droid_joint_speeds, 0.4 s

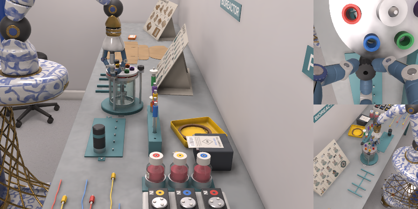R joints -16 18 -7 123 3 40 34, 422 61 191, -1 -1 -100, 89 -45 -1, 19, tips 0 -18 145, 15 9 146, -15 9 145. Torso joints 578. Base. Camera 705 -1297 668, -7 91 -41, 100 9 3

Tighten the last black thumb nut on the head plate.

[-0.11, 0.01, -0.13, 0.00, 0.08, 0.01, 0.63, 0.97, 0.000, -0.001, 0.000, 0.000, 0.003, 0.001, 0.000, 0.000, 0.003, 0.000, 0.000, 0.000, 0.000]
